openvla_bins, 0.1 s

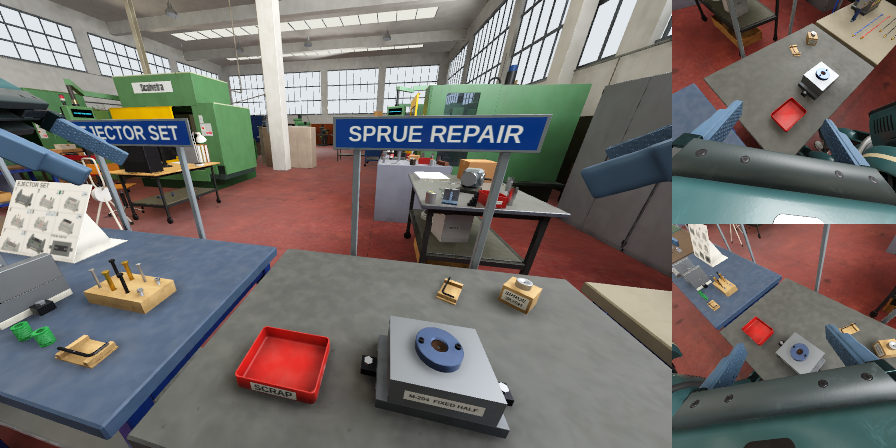R 221 -48 172, -47 26 84, 79 -30 54, 110. L -298 -78 279, 69 45 57, 42 39 -82, 110. Base. Head 12 23. Camera 460, 0 -92 -39

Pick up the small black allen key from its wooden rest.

128 128 128 128 128 128 255 128 128 128 128 128 128 255 134 135 128 128 128
